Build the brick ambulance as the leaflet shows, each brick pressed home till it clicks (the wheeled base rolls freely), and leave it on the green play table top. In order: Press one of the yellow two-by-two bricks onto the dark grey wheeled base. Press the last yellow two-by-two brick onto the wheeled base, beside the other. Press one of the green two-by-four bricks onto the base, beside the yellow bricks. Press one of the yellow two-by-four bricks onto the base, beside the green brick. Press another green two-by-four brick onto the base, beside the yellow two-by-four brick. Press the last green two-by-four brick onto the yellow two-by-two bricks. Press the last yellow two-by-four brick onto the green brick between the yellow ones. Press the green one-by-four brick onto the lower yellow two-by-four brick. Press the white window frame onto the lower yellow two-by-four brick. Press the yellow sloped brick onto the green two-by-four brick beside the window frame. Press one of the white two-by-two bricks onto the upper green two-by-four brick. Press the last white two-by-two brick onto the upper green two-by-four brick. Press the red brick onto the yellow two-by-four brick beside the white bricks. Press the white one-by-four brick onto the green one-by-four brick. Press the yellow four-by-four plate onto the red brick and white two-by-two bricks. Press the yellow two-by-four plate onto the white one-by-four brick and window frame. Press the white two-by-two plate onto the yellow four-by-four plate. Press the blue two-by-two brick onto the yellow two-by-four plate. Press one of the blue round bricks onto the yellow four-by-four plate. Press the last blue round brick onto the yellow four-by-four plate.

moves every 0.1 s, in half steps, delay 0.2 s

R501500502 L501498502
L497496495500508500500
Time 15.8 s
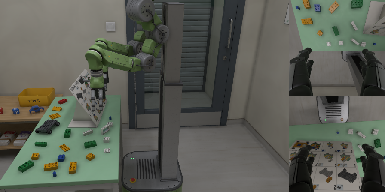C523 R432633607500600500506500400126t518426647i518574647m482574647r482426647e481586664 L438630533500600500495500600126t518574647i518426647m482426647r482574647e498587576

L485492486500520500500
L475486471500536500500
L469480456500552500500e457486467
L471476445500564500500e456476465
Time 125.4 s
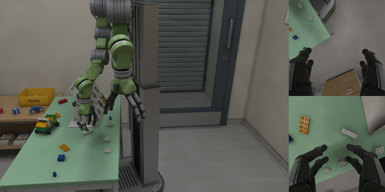C523 R420672544499600500532500595048t518468646i518532647m482531646r482469646e429591618 L478605455500600500589500454126t518574647i518426647m482426647r482574647e470570527

R590522492498474497500
R563518492
R534510496
hold
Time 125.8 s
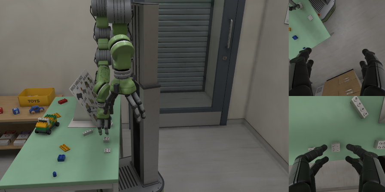C523 R443677541500600500500500600048t518468646i518532647m482531646r482469646e434591614 L478605455500600500589500454126t518574647i518426647m482426647r482574647e470570527

hold
R500500503
R500504503500500500500
R500526503
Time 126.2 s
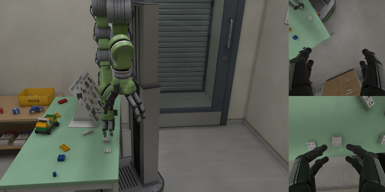C523 R447678541500600500499500600048t518468646i518532647m482531646r482469646e435591613 L478605455500600500589500454126t518574647i518426647m482426647r482574647e470570527

R500548500t500502500i500497500m500498500r500502500
R501550502t500508500i500491500m500492500r500508500
R498538501t500512500i500488500m500489500r500511500
R500526503t500512500i500488500m500489500r500511500
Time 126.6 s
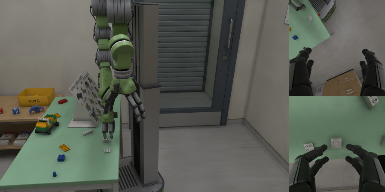C523 R447684541500600501499499600047t518468646i518532647m482531646r482469646e436591611 L478605455500600500589500454126t518574647i518426647m482426647r482574647e470570527

R500514503
R501508504t500502499i500494498m500497499r500503499
Rt500505497i500489495m500494497r500506497
R500504503t500508496i500486494m500491496r500509496
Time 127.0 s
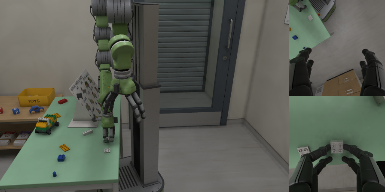C523 R447690540500600500499500600028t518479647i518523647m482520646r482480646e436591608 L478605455500600500589500454126t518574647i518426647m482426647r482574647e470570527

Ri500488496
R501502502t500510498i500487497m500494499r500506499
hold
Ri500486496
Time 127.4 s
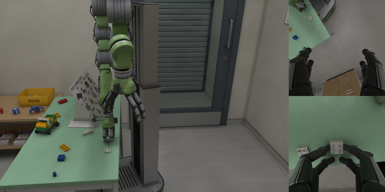C523 R447690541500600500499500600026t518479646i518521646m482512643r482488643e436592608 L478605455500600500589500454126t518574647i518426647m482426647r482574647e470570527

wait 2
R500502503
R500498503
R500494503
R500480503
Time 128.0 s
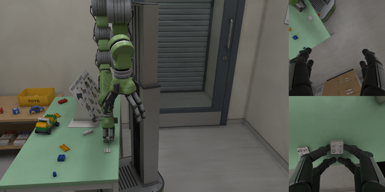C523 R447690541500600500499500600026t518479646i518522646m482509643r482491643e436592608 L478605455500600500589500454126t518574647i518426647m482426647r482574647e470570527

R494462502
R470452509
R443450516
R417454522501502502500
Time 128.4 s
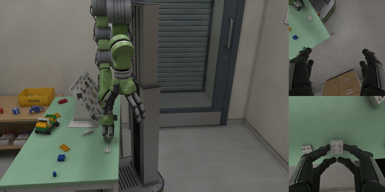C523 R446685541500600500499500600026t518479647i518522646m482509643r482491643e435592611 L478605455500600500589500454126t518574647i518426647m482426647r482574647e470570527

R400460525501506502500
R389466527501508502500
R386470530500508500500
R387472531501506502500
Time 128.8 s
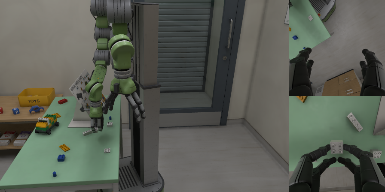C523 R428676545500600500502500600026t518479647i518522646m482509643r482491643e431592619 L478605455500600500589500454126t518574647i518426647m482426647r482574647e470570527

R387476534501506502500
R387480538501508502500
R388484543501508502500
R390488549501508502500
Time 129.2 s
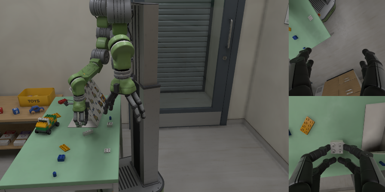C523 R404670552501600499507501600026t518479647i518522646m482509643r482491643e427591624 L478605455500600500589500454126t518574647i518426647m482426647r482574647e470570527

R393490554501508502500
R398490563501508502500
R401490571502506503500
R404490576502506503500
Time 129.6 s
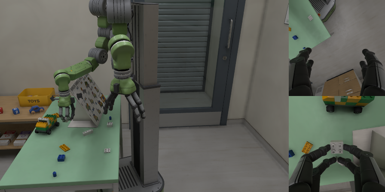C523 R382668562501600499513501599026t518479647i518522646m482509643r482491643e423590626 L478605455500600500589500454126t518574647i518426647m482426647r482574647e470570527

R410492577501506502500
R421496571501506502500
R435502561501504502500
R461518538
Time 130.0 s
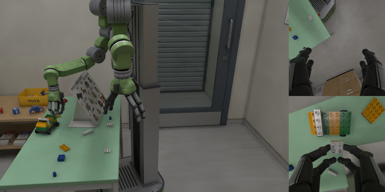C523 R362666577501600499517500599026t518479647i518522646m482509643r482491643e419589628 L478605455500600500589500454126t518574647i518426647m482426647r482574647e470570527

R486530515501502502500
R498522504
hold
hold
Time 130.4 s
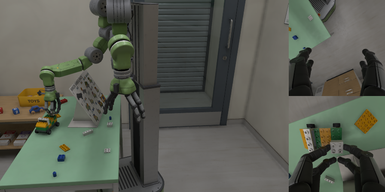C523 R356670583501600500519500598026t518479647i518522646m482509643r482491643e416589628 L478605455500600500589500454126t518574647i518426647m482426647r482574647e470570527

hold
R503502500t500513495i500482494m500496498r500504498
R506506498t500523490i500469487m500483491r500517491
R504506499t500532483i500457476m500472482r500528482
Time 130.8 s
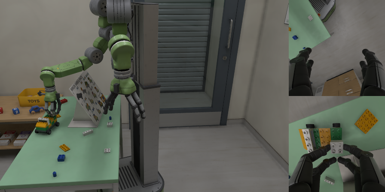C523 R356670583500600500519500598026t518479647i518522646m482509643r482491643e416590628 L478605455500600500589500454126t518574647i518426647m482426647r482574647e470570527

R501506502498498501500t500532483i500457475
Rt500533482i500455474m500473482r500527482
R499502506500500500500i500454474
R498502504
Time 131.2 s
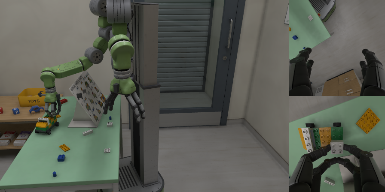C523 R356672583500600500518500598024t518481646i518521646m482505641r482495641e416590628 L478605455500600500589500454126t518574647i518426647m482426647r482574647e470570527

R495502503
R498504504
R502504503
R505510504
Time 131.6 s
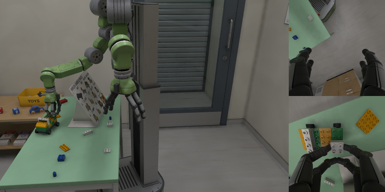C523 R355672583500600500519500598024t518481646i518521646m482505641r482495641e415590627 L478605455500600500589500454126t518574647i518426647m482426647r482574647e470570527

R506518505
R507522507
R509526509500500497500
R509526509
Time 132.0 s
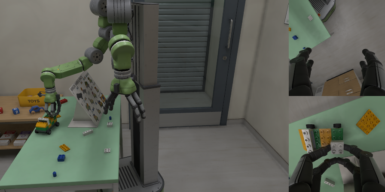C523 R355672583499600500518500598024t518481645i518522646m482505641r482495641e416590627 L478605455500600500589500454126t518574647i518426647m482426647r482574647e470570527

R509526509
hold
hold
R506512505500500497500
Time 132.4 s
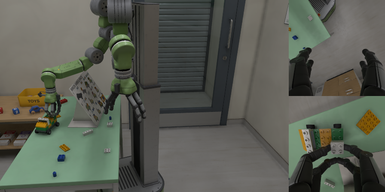C523 R355672582498600500519501598024t518481645i518522646m482505641r482495641e416590627 L478605455500600500589500454126t518574647i518426647m482426647r482574647e470570527

R502500503500500500500
R501494502
R501490502
Rt500531484i500453472
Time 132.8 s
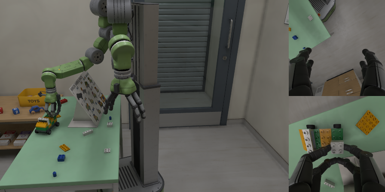C523 R355672583497600500519500598024t518481645i518522646m482505641r482495641e417590628 L478605455500600500589500454126t518574647i518426647m482426647r482574647e470570527

hold
hold
hold
R501500502502500496500
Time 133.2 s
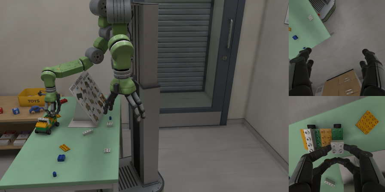C523 R355671583497600500518500598024t518481645i518522647m482505641r482495641e417590628 L478605455500600500589500454126t518574647i518426647m482426647r482574647e470570527

R501500502504500495500
R503502500502500496500
R506504501
R504504502
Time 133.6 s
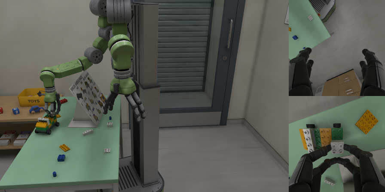C523 R355671583500600502518498598024t518481645i518522647m482505641r482495641e415590627 L478605455500600500589500454126t518574647i518426647m482426647r482574647e470570527

R502504503
R500504503
hold
R495504503
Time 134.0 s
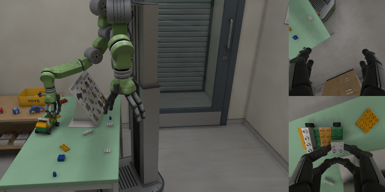C523 R356672582500600502518498598024t518481645i518522646m482505641r482495641e415590627 L478605455500600500589500454126t518574647i518426647m482426647r482574647e470570527

hold
hold
R501506504
R503512505
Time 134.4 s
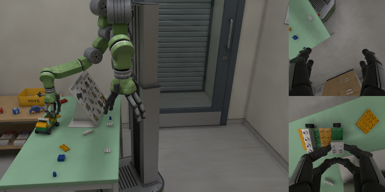C523 R355672582500600502519498598024t518481645i518522646m482505641r482495641e415590626 L478605455500600500589500454126t518574647i518426647m482426647r482574647e470570527

R505518504
R506524505
R506528508500500497500
hold
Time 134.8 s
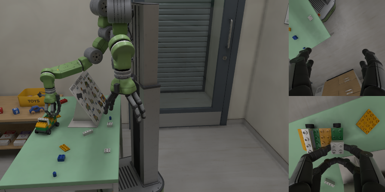C523 R355672582499600502519499598024t518481645i518522646m482505641r482495641e415590626 L478605455500600500589500454126t518574647i518426647m482426647r482574647e470570527

hold
R506520508
R506518508t500524489i500463482m500479488r500521488
R503510505500500497500t500509497i500486496m500492496r500508496
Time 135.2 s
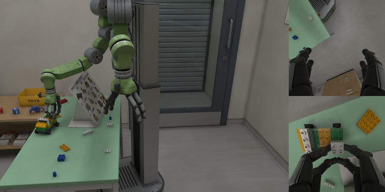C523 R355673582498600502519499598024t518481645i518522646m482505641r482495641e415590626 L478605455500600500589500454126t518574647i518426647m482426647r482574647e470570527

R501502502500500500500t500499500i500500501m500501500r500499500
R500500500t500499500i500501500
Rt500499500i500501500m500501500r500499500
R501500502t500498500i500501500m500501500r500499500
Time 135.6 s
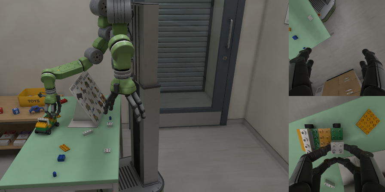C523 R355673582498600502519499598028t518479646i518523647m482507642r482493642e416590627 L478605455500600500589500454126t518574647i518426647m482426647r482574647e470570527

Rt500494500i500504500m500508501r500492501
R501498502t500490500i500507499m500516503r500484503
R501494502t500491501i500506500m500517504r500483504
R501476502500502500500t500496501i500502500m500514503r500486503
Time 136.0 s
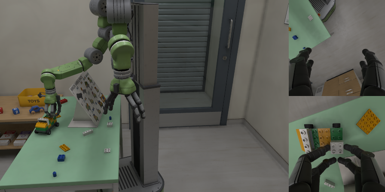C523 R355673582498600502519499598035t518475646i518526647m482511642r482489642e415590627 L478605455500600500589500454126t518574647i518426647m482426647r482574647e470570527

R506460498500506500500t500498500i500501500m500510502r500490502
R525452477499516498500t500499500i500502500m500508501r500492501e510484500
R550456452499528498500i500502500
R573466433500538500500
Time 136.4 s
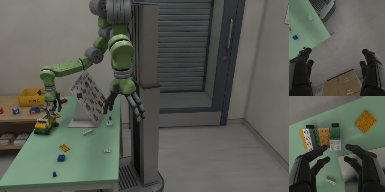C523 R356667581498600502522499598045t518469646i518530646m482528646r482472646e416590627 L478605455500600500589500454126t518574647i518426647m482426647r482574647e470570527

R589476422500544500500
R598484420499546498500
R603490424499546498500
R611496436499546498500
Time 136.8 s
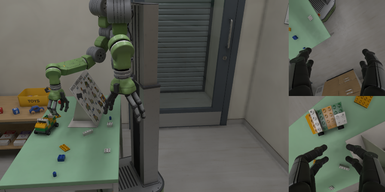C523 R372661566499600502548499588048t518468646i518532646m482532646r482468646e420588626 L478605455500600500589500454126t518574647i518426647m482426647r482574647e470570527

R618502448497548500500
R622508472496548498500
R625518497498546497500
R621528525498546497500
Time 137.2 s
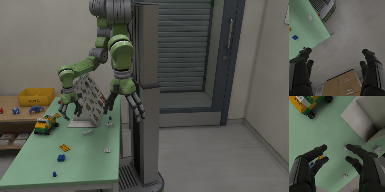C523 R395660553498600502575500566048t518468646i518532646m482532646r482468646e424589623 L478605455500600500589500454126t518574647i518426647m482426647r482574647e470570527

R615536548499548498500
R605542568499548498500
R594546580499546498500
R585550585499544498500
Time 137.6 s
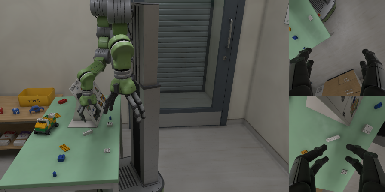C523 R420666559499600501593501537048t518468646i518532646m482532646r482468646e430592632 L478605455500600500589500454126t518574647i518426647m482426647r482574647e470570527

R577546580499542498500
R561538565499534498500
R542528546498524497500
R523516525498514497500
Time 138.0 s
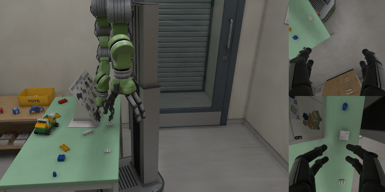C523 R438675575499600501600501507048t518468646i518532646m482532646r482468646e430594647 L478605455500600500589500454126t518574647i518426647m482426647r482574647e470570527

hold
hold
hold
R500526503
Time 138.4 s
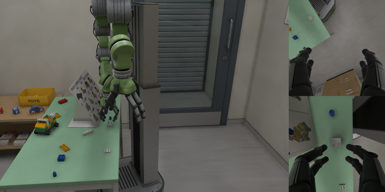C523 R442678579500600500600500498048t518468646i518532646m482532646r482468646e429594652 L478605455500600500589500454126t518574647i518426647m482426647r482574647e470570527

R500550503502502499500t500502500i500497500m500498500r500502500
R498554501t500508500i500492500m500492500r500508500
R498540501500500500500t500512500i500488500m500489500r500512500
R500526503t500511500i500488500m500489500r500511500
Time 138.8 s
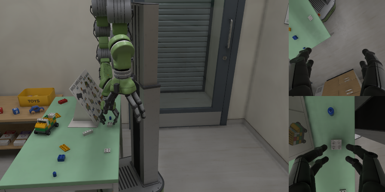C523 R442685579500600501600500498046t518469646i518531646m482531646r482469646e429595651 L478605455500600500589500454126t518574647i518426647m482426647r482574647e470570527

R501514502t500508500m500492500r500508500
R501508502t500502499i500495498m500496499r500503499
Rt500505497i500490496m500494497r500506497
R500504503t500508496i500487495m500491496r500509496
